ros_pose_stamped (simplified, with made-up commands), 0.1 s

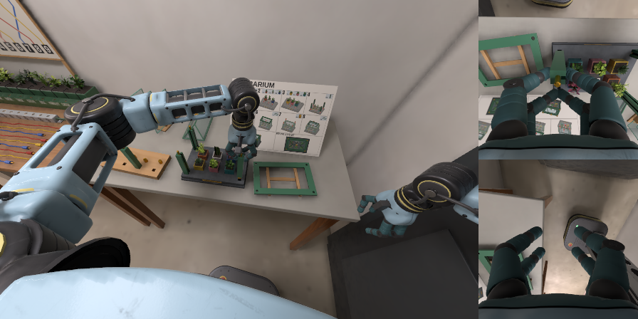R 384 -317 121, 1 0 -100, -97 -23 -1, 46, tips 19 -31 131, 19 31 131, -19 30 131, -19 -30 131. L 486 106 172, 0 1 -100, -11 99 1, 13, tips 19 14 129, 19 -15 130, -19 -5 127, -19 5 127. Base. Head 15 53. Camera 125 18 635, 58 15 -80, 26 -97 0
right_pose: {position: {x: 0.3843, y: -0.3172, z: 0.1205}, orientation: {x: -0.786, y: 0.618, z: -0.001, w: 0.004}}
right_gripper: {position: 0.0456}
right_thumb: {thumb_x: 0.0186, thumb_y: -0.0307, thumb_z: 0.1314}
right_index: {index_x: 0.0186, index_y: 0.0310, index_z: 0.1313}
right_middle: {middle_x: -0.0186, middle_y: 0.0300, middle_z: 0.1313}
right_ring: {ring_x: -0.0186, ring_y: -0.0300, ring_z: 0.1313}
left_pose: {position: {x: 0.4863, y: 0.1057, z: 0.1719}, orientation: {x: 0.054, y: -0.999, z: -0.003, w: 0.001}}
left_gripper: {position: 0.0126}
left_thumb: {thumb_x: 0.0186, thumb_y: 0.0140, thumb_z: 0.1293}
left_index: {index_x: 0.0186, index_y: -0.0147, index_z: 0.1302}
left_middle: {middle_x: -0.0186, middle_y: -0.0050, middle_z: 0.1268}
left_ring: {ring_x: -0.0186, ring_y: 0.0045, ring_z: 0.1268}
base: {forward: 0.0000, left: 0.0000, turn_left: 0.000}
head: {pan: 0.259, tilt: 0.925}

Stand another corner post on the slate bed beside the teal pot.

right_pose: {position: {x: 0.3844, y: -0.3176, z: 0.1202}, orientation: {x: -0.786, y: 0.618, z: -0.001, w: 0.003}}
right_gripper: {position: 0.0451}
right_thumb: {thumb_x: 0.0186, thumb_y: -0.0306, thumb_z: 0.1313}
right_index: {index_x: 0.0186, index_y: 0.0314, index_z: 0.1312}
right_middle: {middle_x: -0.0186, middle_y: 0.0303, middle_z: 0.1314}
right_ring: {ring_x: -0.0186, ring_y: -0.0303, ring_z: 0.1313}
left_pose: {position: {x: 0.4865, y: 0.1046, z: 0.1709}, orientation: {x: 0.053, y: -0.999, z: -0.003, w: 0.000}}
left_gripper: {position: 0.0000}
left_thumb: {thumb_x: 0.0186, thumb_y: -0.0110, thumb_z: 0.1163}
left_index: {index_x: 0.0186, index_y: 0.0243, index_z: 0.1032}
left_middle: {middle_x: -0.0186, middle_y: 0.0230, middle_z: 0.1067}
left_ring: {ring_x: -0.0186, ring_y: -0.0235, ring_z: 0.1058}
base: {forward: 0.0002, left: 0.0000, turn_left: 0.000}
